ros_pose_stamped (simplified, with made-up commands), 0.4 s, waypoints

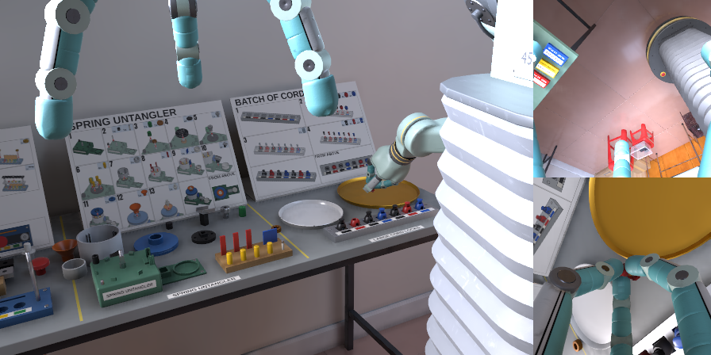R 118 -592 76, 20 -69 -70, -20 67 -71, 5, tips 0 -7 146, 11 6 146, -11 5 146. L 538 260 496, 0 0 -100, 0 -100 0, 142, tips 0 82 147, 71 -41 147, -71 -41 147. Base. Camera 536 581 553, -12 -93 -34, -99 15 -5
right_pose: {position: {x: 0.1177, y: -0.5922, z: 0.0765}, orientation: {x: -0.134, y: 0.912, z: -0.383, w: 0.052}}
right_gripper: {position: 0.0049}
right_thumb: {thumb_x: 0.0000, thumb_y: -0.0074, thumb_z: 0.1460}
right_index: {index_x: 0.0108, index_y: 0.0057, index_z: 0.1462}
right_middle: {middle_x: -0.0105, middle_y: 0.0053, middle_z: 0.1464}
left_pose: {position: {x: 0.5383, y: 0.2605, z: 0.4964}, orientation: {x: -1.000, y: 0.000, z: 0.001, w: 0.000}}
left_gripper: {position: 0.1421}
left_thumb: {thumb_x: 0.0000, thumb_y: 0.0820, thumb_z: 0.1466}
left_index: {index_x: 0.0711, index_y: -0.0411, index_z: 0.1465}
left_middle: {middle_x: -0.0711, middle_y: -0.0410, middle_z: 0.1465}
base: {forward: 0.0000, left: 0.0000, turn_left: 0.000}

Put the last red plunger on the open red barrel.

right_pose: {position: {x: 0.1632, y: -0.5318, z: 0.0775}, orientation: {x: -0.118, y: 0.824, z: -0.550, w: 0.076}}
right_gripper: {position: 0.0000}
right_thumb: {thumb_x: 0.0000, thumb_y: -0.0048, thumb_z: 0.1448}
right_index: {index_x: 0.0049, index_y: 0.0040, index_z: 0.1434}
right_middle: {middle_x: -0.0046, middle_y: 0.0031, middle_z: 0.1435}
left_pose: {position: {x: 0.5383, y: 0.2610, z: 0.4964}, orientation: {x: -1.000, y: 0.000, z: 0.001, w: 0.000}}
base: {forward: 0.0000, left: 0.0000, turn_left: 0.001}
